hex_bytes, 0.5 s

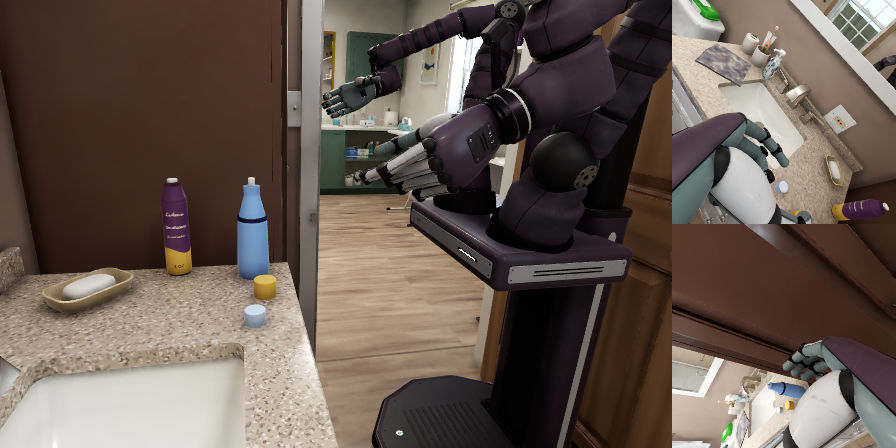R 41 -17 1073, -2 2 -100, -92 39 3, 114, tips 15 -24 137, 21 109 141, 4 109 141, -13 110 136, -28 111 118. L 51 80 526, -77 38 52, 41 -34 85, 35, tips 15 -5 140, 15 -75 141, 7 -35 80, -9 -32 70, -22 -32 62. Camera 336, 1 30 95, 100 -4 0

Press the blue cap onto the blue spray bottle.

8008047FE80080080000080080080080080080080080080080080080080080080076177F94F8F076681BC4F7FF7D28008008068008008008088007F38017F3800801
